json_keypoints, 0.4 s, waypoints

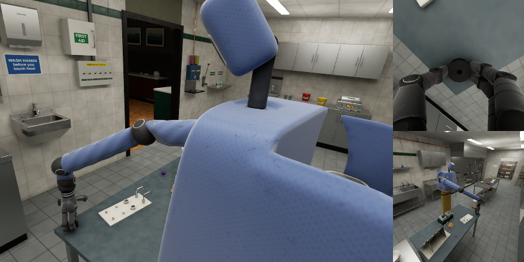R 912 126 25, 0 0 -100, -85 53 0, 45, tips 0 -34 176, 15 34 178, -15 34 178. Base. Camera -133 421 921, 60 -72 -34, -75 -66 8
{"arm": {"points": [911.9, 126.2, 144.6, 939.7, 109.1, 24.6, 884.5, 143.7, 24.6], "thumb": [0.0, -33.7, 176.3], "index": [15.2, 33.6, 177.8], "middle": [-15.2, 34.3, 177.9]}, "base": [0.0, 0.0, 0.000]}

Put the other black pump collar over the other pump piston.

{"arm": {"points": [895.3, 97.9, 182.3, 918.0, 87.4, 62.3, 872.0, 107.4, 62.3], "thumb": [0.0, -9.1, 168.3], "index": [15.2, 14.7, 172.8], "middle": [-15.2, 14.4, 172.9]}, "base": [0.0, -0.1, -0.001]}
